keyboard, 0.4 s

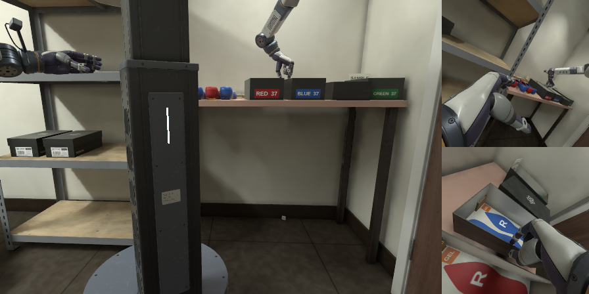R 317 -58 1293, 0 100 0, 100 0 -6, 1, tips 17 35 124, 21 58 125, 6 44 65, -9 40 58, -22 40 53. L -425 -89 868, 95 24 19, 10 34 -94, 96, tips 15 12 123, 21 -106 124, 4 -106 125, -13 -107 122, -28 -104 102. Base. Camera 854, 0 21 98, 100 0 0

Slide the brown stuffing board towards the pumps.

R> r23 z3 thumb -1 -1 1 index -2 1 0 middle 0 0 4 ring 0 0 4 little 0 0 5
